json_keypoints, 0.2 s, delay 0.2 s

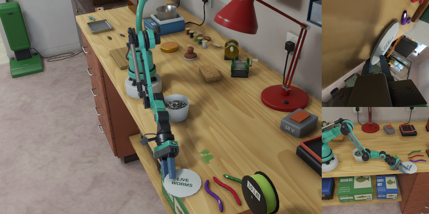R 165 -494 891, 19 -81 -56, 67 -31 68, 19. Camera 303 -1251 1632, -16 82 -55, 99 14 -7
{"arm": {"points": [142.6, -397.4, 957.9, 152.4, -488.3, 877.8, 178.3, -500.3, 903.9]}}

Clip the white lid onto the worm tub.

{"arm": {"points": [142.4, -395.7, 959.6, 157.7, -490.0, 886.2, 170.7, -496.5, 900.0]}}
